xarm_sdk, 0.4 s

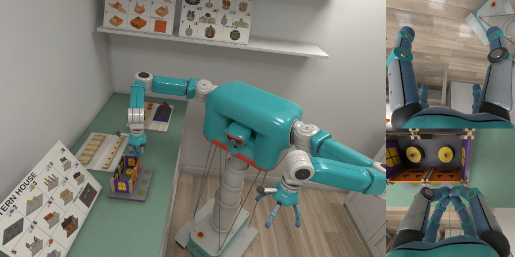R 454 -322 148, 1 1 -100, -99 15 -1, 5, tips 0 -9 123, 9 0 123, 0 9 123, -9 0 123. L 385 327 265, 0 0 -100, 0 -100 0, 126, tips 0 73 123, 73 0 123, 0 -73 123, -73 0 123. Base. Camera 996 384 934, -66 -48 -58, -64 76 10
right.set_servo_cartesian([454.3, -322.0, 148.3, -179.5, 0.4, -98.8])
right.set_gripper_position(35)
right.move_thumb(0.0, -9.4, 123.1)
right.move_index(9.4, 0.0, 123.1)
right.move_middle(0.0, 9.2, 123.5)
right.move_ring(-9.5, 0.0, 123.3)
left.set_servo_cartesian([384.6, 327.3, 264.8, 180.0, 0.1, 0.0])
left.set_gripper_position(850)
left.move_thumb(0.0, 72.7, 123.1)
left.move_index(72.8, 0.0, 123.1)
left.move_middle(0.0, -72.8, 123.1)
left.move_ring(-72.8, 0.0, 123.1)
base.move(0.0, 0.0, 0.0)

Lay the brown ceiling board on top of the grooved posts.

right.set_servo_cartesian([431.4, -339.2, 135.9, -179.9, 0.1, -98.3])
right.set_gripper_position(36)
right.move_thumb(0.0, -9.7, 123.0)
right.move_index(9.5, 0.0, 123.2)
right.move_middle(0.0, 8.9, 123.4)
right.move_ring(-9.3, 0.0, 123.4)
left.set_servo_cartesian([384.7, 327.3, 264.7, 180.0, 0.0, 0.0])
base.move(0.0, -0.1, 0.0)
